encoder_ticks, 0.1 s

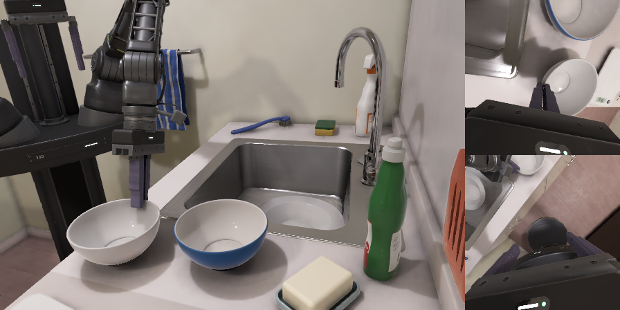R joints -117 15 -78 108 -1 81 38, 321 -4 496, 1 0 -100, 0 -100 0, 110. L joints 1 41 14 95 -26 38 62, 589 56 241, 18 -26 -95, 55 -77 31, 5. Torso joints 595. Camera 1188 -104 560, -78 51 -37, 57 82 -7
711,2217,1157,3278,2034,2969,2483,110,2063,2513,2210,3132,1751,2479,2755,5,595

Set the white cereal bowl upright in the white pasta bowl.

709,2216,1156,3278,2033,2969,2484,110,2061,2487,2220,3129,1764,2506,2752,0,595
